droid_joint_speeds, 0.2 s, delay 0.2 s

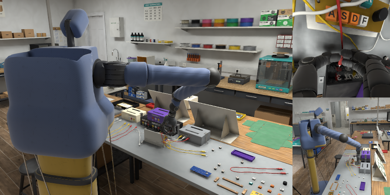R joints 81 67 -113 103 -47 -3 55, 659 -450 31, 11 24 -97, 37 89 26, 1, tips 0 -13 160, 15 8 159, -15 13 161. Torso joints 905. Base. Camera -1071 -642 890, 93 19 -30, 20 -98 -1

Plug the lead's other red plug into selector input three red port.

[0.00, 0.00, 0.00, -0.01, 0.00, 0.01, 0.00, 1.00, 0.000, 0.000, 0.000, 0.000, 0.000, 0.000, 0.000, 0.000, 0.000, 0.000, 0.000, 0.000, 0.00]
